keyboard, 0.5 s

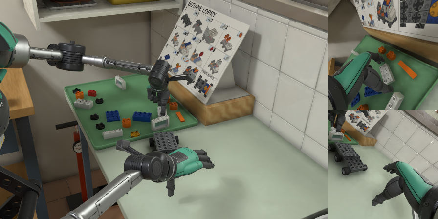R 64 610 726, 21 92 32, 68 -38 63, 96, tips 15 -12 123, 21 106 124, 4 106 125, -13 107 122, -28 104 102. L 0 643 1137, 0 100 1, 4 1 -100, 84, tips 15 3 124, 24 -96 126, 6 -97 125, -10 -40 66, -21 -39 60. Base. Camera 674, 1 49 87, 100 -1 0

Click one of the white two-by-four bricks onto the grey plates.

L> f6 s1 x9 thumb 0 -5 0 index 0 5 0 middle 0 5 0
